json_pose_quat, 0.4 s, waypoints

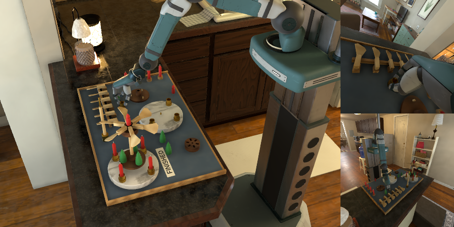R 611 -303 954, 12 13 -98, 72 -70 0, 8, tips 15 30 125, 15 62 126, 7 43 74. Base. Camera 955 994 2008, -31 -70 -65, -91 41 -1
{"arm": {"position": [0.611, -0.303, 0.954], "rotation": [0.034, -0.917, -0.388, -0.081], "gripper": 0.008, "thumb": [0.015, 0.030, 0.125], "index": [0.015, 0.062, 0.126], "middle": [0.007, 0.043, 0.074]}, "base": [0.000, 0.000, 0.000]}

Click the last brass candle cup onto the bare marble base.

{"arm": {"position": [0.611, -0.303, 0.957], "gripper": 0.000, "thumb": [0.017, 0.046, 0.119], "index": [0.018, 0.043, 0.119], "middle": [0.007, 0.044, 0.069]}}
